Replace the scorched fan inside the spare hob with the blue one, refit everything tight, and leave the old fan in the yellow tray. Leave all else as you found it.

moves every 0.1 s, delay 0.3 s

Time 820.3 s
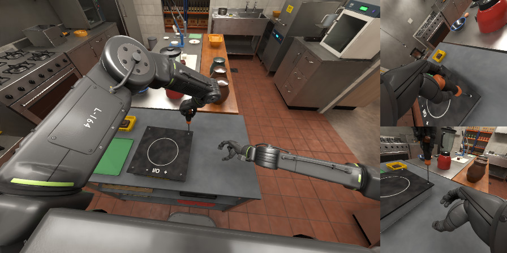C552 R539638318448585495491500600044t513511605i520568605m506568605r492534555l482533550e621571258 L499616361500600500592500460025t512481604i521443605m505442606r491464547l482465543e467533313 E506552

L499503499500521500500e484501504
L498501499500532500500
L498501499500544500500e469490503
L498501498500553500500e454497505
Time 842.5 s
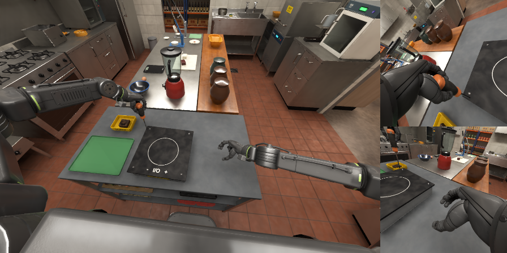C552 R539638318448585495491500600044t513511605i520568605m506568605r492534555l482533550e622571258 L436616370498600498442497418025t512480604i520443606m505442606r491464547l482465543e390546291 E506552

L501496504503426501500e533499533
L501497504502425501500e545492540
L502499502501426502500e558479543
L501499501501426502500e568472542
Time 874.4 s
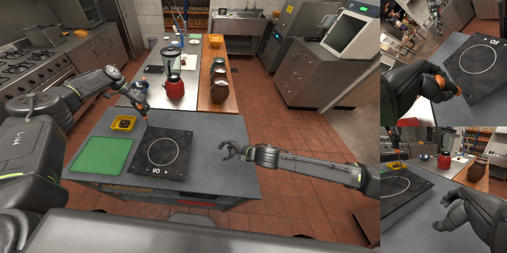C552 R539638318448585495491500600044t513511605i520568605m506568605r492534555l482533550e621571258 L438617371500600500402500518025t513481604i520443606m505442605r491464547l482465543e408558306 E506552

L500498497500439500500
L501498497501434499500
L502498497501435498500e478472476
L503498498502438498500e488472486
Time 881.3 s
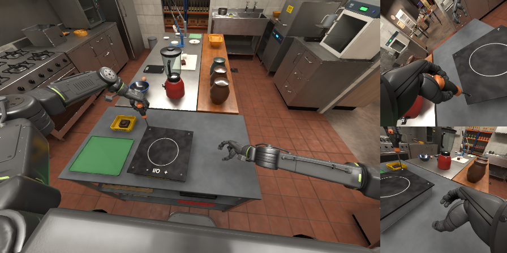C552 R539638318448585495491500600044t513511605i520568605m506568605r492534555l482533550e621571258 L437616371498600500403498478025t512481604i521444605m505442606r491464547l482465543e398555299 E506551

L504497497502443498500e496491495
L504497498502439498500
L502497501503433499500
L501496502504428500500
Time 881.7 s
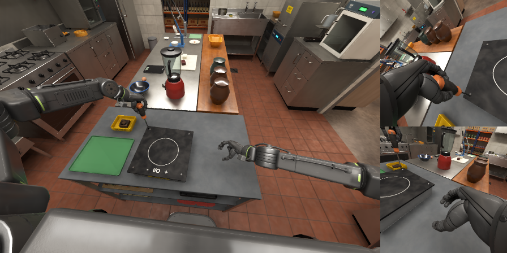C552 R539638318448585495491500600044t513511605i520568605m506568605r492534555l482533550e622571259 L437617371497600499441497420025t513481604i521444605m505442606r491464547l482465543e390548291 E506551

L500497502503425500500e532499532
L500497502503424501500e543491538
L501498500501425501500e555481542
L501499499500425502500e569470543
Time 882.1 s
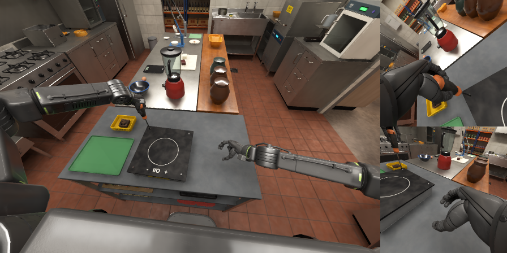C552 R539638318448585495491500600044t513511605i520568605m506568605r492534555l482533550e622571259 L438616370500600498506498400025t513481604i521444605m505442606r491464547l482465543e392548293 E506552

L500498498500427503500e578463538
L499495499500436503500e577467531
L499493499501448503500e565477521
L500493500501467502500e545488513
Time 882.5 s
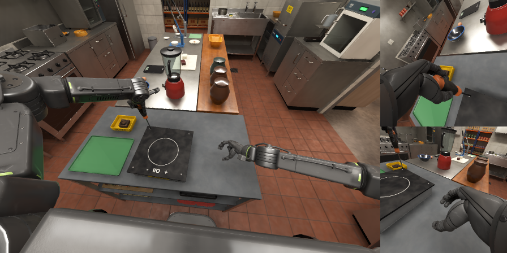C552 R539638318448585495491500600044t513511605i520568605m506568605r492534555l482533550e621571258 L438617371502600499577498437025t513481604i521444605m505442606r491464547l482465543e407543305 E506552

L500495499501482501500e526495507
hold
L499499499
Lt503480494i498510497m500510497
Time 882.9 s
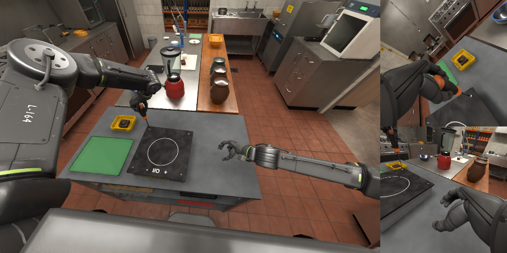C552 R539638318448585495491500600044t513511605i520568605m506568605r492534555l482533550e621571258 L438616371500600500600500493025t513480604i521444605m505442606r491464547l482465543e426534313 E506552

hold
hold
L499499497
L498500496500501499500
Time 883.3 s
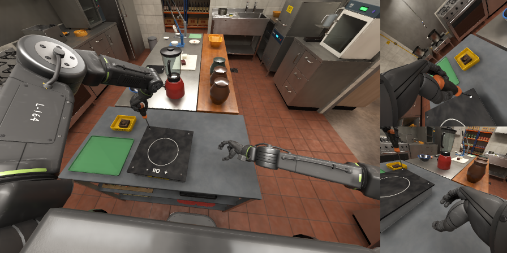C552 R539638318448585495491500600044t513511605i520568605m506568605r492534555l482533550e621571258 L438616371499600500600501499025t513480604i521444605m505442606r491464547l482465543e430533313 E506552

L498501496
L499502497
L499503498
L499504498
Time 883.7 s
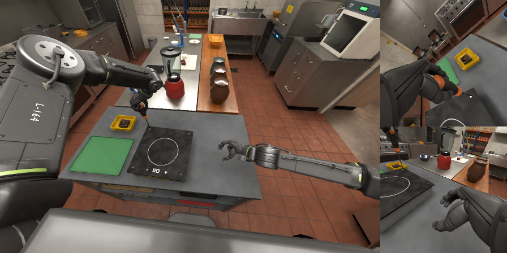C552 R539638318448585495491500600044t513511605i520568605m506568605r492534555l482533550e621571258 L438616371500600500600500499025t514481604i521443605m505442606r491464547l482465543e429533313 E506551

L500504498500504500500
L500503498500510500500
L499503499500521500500
L499503500500532500500
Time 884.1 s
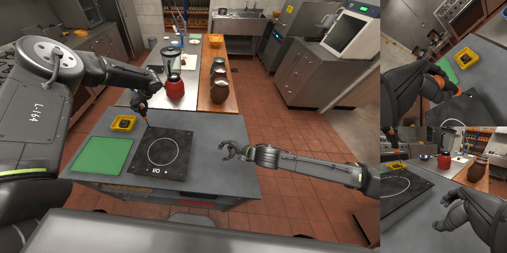C552 R539638318448585495491500600044t513511605i520568605m506568605r492534555l482533550e621571258 L438617370500600500600500498025t514481604i521443605m505442606r491464547l482465543e429534313 E506552

L499503501499545500500e468498488
L499504501499554500500e451507481
L499503500500559499500e440519476
L499503499500562499500e436527470
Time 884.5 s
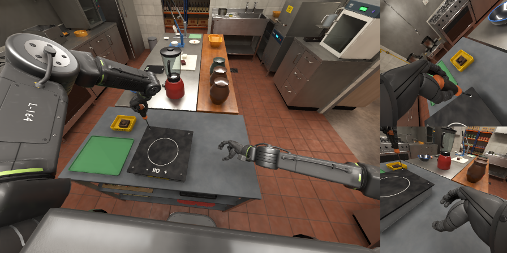C552 R539638318448585495491500600044t513511605i520568605m506568605r492534555l482533550e621571259 L437617371500600500598500480025t514480604i521443605m505442606r491464547l482465543e425532312 E506552

L499503499501562499500e438535466
L498503499501563500500e445534464
L498503499501563500500e455530466
L498503499501563500500
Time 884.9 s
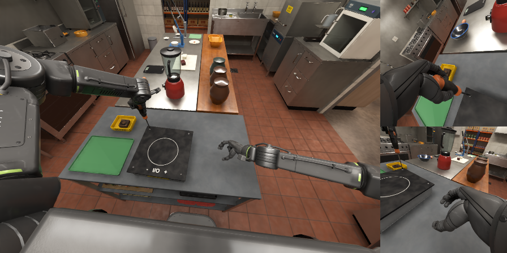C552 R539638319448585495491500600044t513511605i520568605m506568605r492534555l482533550e621571259 L438617371500600499569499427025t514481604i520443605m505442606r491464547l482465543e409535306 E506551

L498503499501560499500
L497503499501558499500
L497503500501555499500e493514494
L497503501502554499500
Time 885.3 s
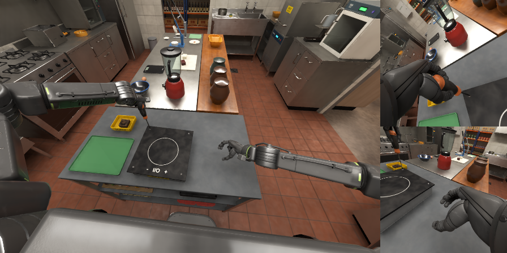C552 R539638319448585495491500600044t513511605i520568605m506568605r492534555l482533550e621571259 L438617371499600498507498400025t514481604i520444605m505443605r491464547l482465543e394544296 E506552

L498503501502555499500
L499503500501558499500
L500502499501561498500t500480494
L501502499500563497500
